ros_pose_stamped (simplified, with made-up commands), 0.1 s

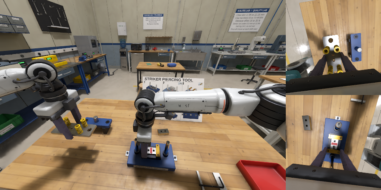R 412 28 69, 0 0 -100, -100 -2 0, 55. L 406 334 158, 0 0 -100, 100 2 0, 58. Base. Camera 161 10 500, 85 9 -51, 11 -99 0
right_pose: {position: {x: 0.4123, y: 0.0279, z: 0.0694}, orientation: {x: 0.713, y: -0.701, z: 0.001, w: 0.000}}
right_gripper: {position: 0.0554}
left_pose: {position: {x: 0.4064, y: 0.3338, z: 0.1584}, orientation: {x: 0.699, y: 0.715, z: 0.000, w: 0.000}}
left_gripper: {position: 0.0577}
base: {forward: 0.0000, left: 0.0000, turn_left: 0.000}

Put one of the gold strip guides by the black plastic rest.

right_pose: {position: {x: 0.4245, y: 0.0278, z: 0.0888}, orientation: {x: 0.713, y: -0.701, z: 0.001, w: 0.000}}
right_gripper: {position: 0.0455}
left_pose: {position: {x: 0.4057, y: 0.3335, z: 0.1615}, orientation: {x: 0.699, y: 0.715, z: 0.001, w: 0.001}}
left_gripper: {position: 0.0476}
base: {forward: -0.0002, left: 0.0000, turn_left: 0.000}
